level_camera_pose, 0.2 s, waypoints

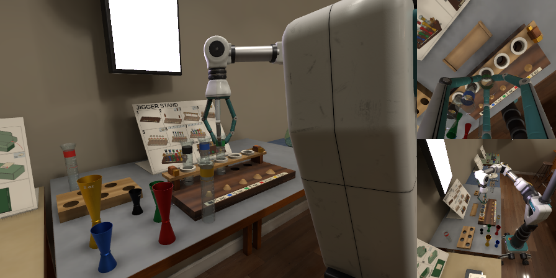R 34 168 731, 2 100 -1, 81 -2 -59, 25, tips 0 -18 199, 17 10 199, -17 10 199. Base. Camera 308, -1 21 98, 100 3 0
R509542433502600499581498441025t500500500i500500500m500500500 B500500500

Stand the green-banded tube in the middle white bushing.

R509542433502600499581498441030t500497500i502502500m498502500
